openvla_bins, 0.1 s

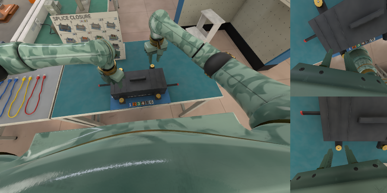R 55 -219 587, 0 41 91, -93 33 -15, 38. L -149 -66 517, 0 39 92, 86 47 -20, 36. Base. Camera 615, 0 -40 -92

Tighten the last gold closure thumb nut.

127 127 138 129 115 99 88 128 135 125 127 114 92 84 128 128 128
